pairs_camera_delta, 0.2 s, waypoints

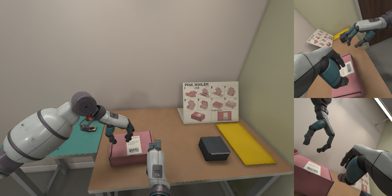R 32 250 598, 5 9 99, 4 -100 9, 30, tips 21 33 153, 30 83 155, 6 83 154. L -126 200 640, 0 84 54, -95 16 -26, 40, tips 21 -28 153, 30 -88 154, 6 -88 154. Base. Head 9 32. Camera 686, 0 -85 -53

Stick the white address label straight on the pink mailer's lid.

R: position x=+0 y=+0 z=+0 rotation rx=+0.0 ry=+0.1 rz=+0.0 grip=+1 thumb thumb_x=+0 thumb_y=+0 thumb_z=+0 index index_x=+0 index_y=+0 index_z=+0 middle middle_x=+0 middle_y=+0 middle_z=+0 | L: position x=-38 y=-8 z=-18 rotation rx=-0.3 ry=+0.0 rz=+0.0 thumb thumb_x=+0 thumb_y=+0 thumb_z=+0 index index_x=+0 index_y=+0 index_z=+0 middle middle_x=+0 middle_y=+0 middle_z=+0 | base forward=+0 left=+0 turn_left=+0.0
